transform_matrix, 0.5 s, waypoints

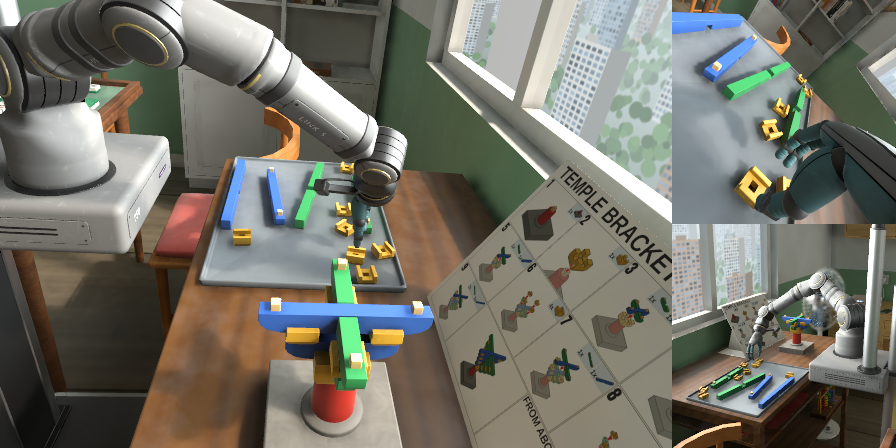R 528 9 65, -1 0 -100, 19 98 0, 41, tips 13 13 105, 20 66 105, 5 66 106. Base. Camera 398 -684 493, 11 85 -51, 99 -7 10
matrix: -0.983 0.185 -0.008 0.528 0.185 0.983 -0.001 0.009 0.008 -0.003 -1.000 0.065; gripper: 0.041; thumb: 0.013 0.013 0.105; index: 0.020 0.066 0.105; middle: 0.005 0.066 0.106
base: 0.000 0.000 0.000

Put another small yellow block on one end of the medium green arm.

matrix: -0.981 0.194 -0.001 0.530 0.194 0.981 0.002 0.009 0.001 0.002 -1.000 0.026; gripper: 0.029; thumb: 0.013 0.019 0.105; index: 0.020 0.061 0.105; middle: 0.005 0.061 0.106
